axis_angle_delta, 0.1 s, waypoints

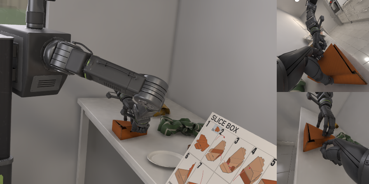R 472 -150 895, -5 26 -96, 83 55 11, 0, tips 28 66 80, 24 92 103, 5 34 53, -8 32 49, -19 32 46. L 531 -44 919, -8 -29 -95, 25 92 -30, 69, tips 13 2 104, 18 -80 105, 3 -80 105, -10 -80 102, -23 -81 89. Base. Camera -607 -1319 1469, 66 72 -23, 75 -66 10

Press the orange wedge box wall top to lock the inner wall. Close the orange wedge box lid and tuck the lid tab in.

right position: 0.1 0.5 -0.1; rotation: -0.32 -0.03 0.95 0.1; thumb: 0.0 0.1 0.0; index: 0.1 0.2 0.0; middle: 0.0 0.0 0.0; ring: 0.0 0.0 0.0; little: 0.0 0.0 0.0
left position: 0.0 0.0 -0.1; gripper: 6.8; thumb: 0.0 -0.1 0.0; index: 0.0 0.0 0.1; middle: 0.0 0.0 0.0; ring: 0.0 0.0 0.0; little: 0.0 0.0 0.0
base: 0.0 0.0 0.0
